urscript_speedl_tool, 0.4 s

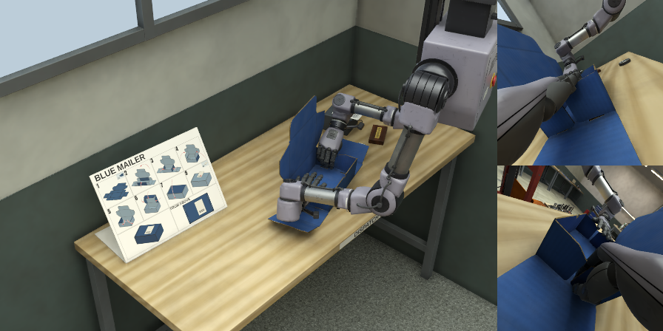R 296 1432 2019, -13 98 -13, -39 -17 -90, 0, tips 15 39 123, 21 51 124, 5 51 123, -11 51 121, -29 52 109. L 210 1432 1789, 28 85 44, -25 51 -82, 29, tips 54 -104 74, 30 -143 97, 5 -153 102, -20 -145 98, -45 -124 82. Base. Camera 1451, -1 58 82, 100 1 0

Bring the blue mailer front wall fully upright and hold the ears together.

speedl(in_tool([0.000, 0.000, 0.000, 0.00, 0.00, 0.00]), a=5) # right
rq_move(255) # right
set_thumb([0.000, 0.000, 0.000]) # right
set_index([0.000, 0.000, 0.000]) # right
set_middle([0.000, 0.000, 0.000]) # right
set_ring([0.000, 0.003, 0.002]) # right
set_little([0.001, 0.002, 0.001]) # right
speedl(in_tool([0.003, -0.001, 0.002, 0.01, 0.06, 0.00]), a=5) # left
rq_move(173) # left
set_thumb([0.009, 0.004, 0.003]) # left
set_index([0.000, 0.000, 0.000]) # left
set_middle([0.000, 0.000, 0.000]) # left
set_ring([0.000, 0.000, 0.000]) # left
set_little([-0.001, 0.001, 0.004]) # left
set_base([0.000, 0.000, 0.000])
